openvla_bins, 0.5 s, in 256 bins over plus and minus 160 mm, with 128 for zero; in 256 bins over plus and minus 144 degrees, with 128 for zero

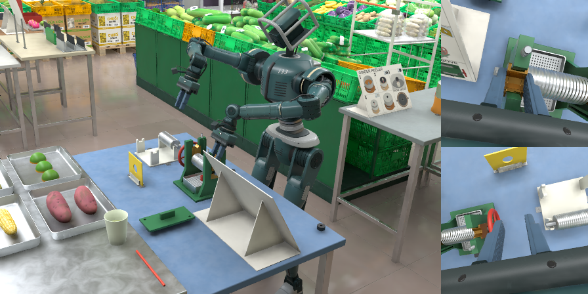R -178 -183 2148, -39 91 15, -54 -35 76, 31. L -24 48 1996, -39 91 13, -55 -34 76, 25. Base. Camera 1861, 3 -92 -40

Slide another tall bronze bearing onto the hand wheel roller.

128 128 128 128 128 128 71 128 136 132 128 128 128 0 128 128 128
